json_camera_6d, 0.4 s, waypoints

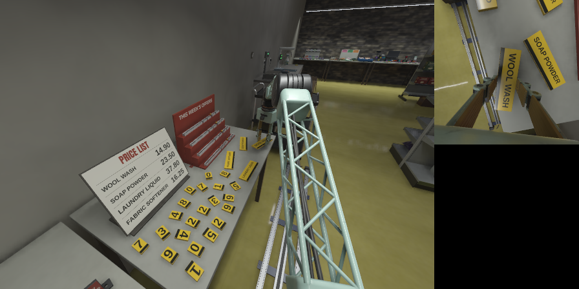R 339 -32 1248, 0 85 53, -67 -39 63, 57. Base. Head -23 32. Camera 689, 0 -85 -53
{"arm": {"position": [0.339, -0.032, 1.248], "rotation": [-0.741, 0.358, -0.568, -0.671, -0.394, 0.628], "gripper": 0.057}, "base": [0.000, 0.000, 0.000], "head": [-0.403, 0.557]}

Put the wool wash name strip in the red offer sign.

{"arm": {"position": [0.349, -0.036, 1.240], "rotation": [-0.994, 0.060, -0.091, -0.109, -0.529, 0.842], "gripper": 0.056}, "base": [0.000, 0.000, 0.000], "head": [-0.402, 0.557]}
